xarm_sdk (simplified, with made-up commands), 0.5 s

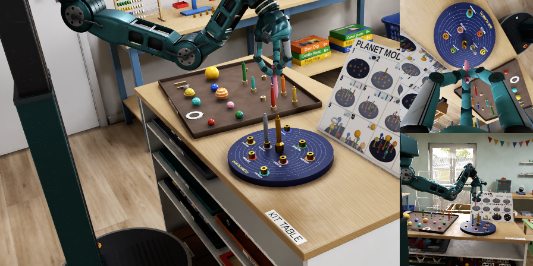R 519 -352 261, 0 1 -100, -42 91 1, 6, tips 0 -10 151, 11 7 152, -9 5 151. Base. Camera -9 -1519 755, 22 86 -46, 94 -31 -12
arm.set_servo_cartesian([519.0, -351.9, 261.0, 179.3, 0.2, -155.4])
arm.set_gripper_position(34)
arm.move_thumb(0.0, -9.9, 151.0)
arm.move_index(11.3, 6.5, 151.6)
arm.move_middle(-9.3, 5.3, 151.2)
base.move(0.0, 0.0, 0.0)

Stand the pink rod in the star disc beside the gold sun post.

arm.set_servo_cartesian([494.2, -431.5, 200.6, 179.9, 0.2, -163.5])
arm.move_thumb(0.0, 6.3, 141.4)
arm.move_index(-10.5, -6.3, 135.9)
arm.move_middle(12.2, -7.4, 135.7)
base.move(-0.2, 0.0, 0.0)
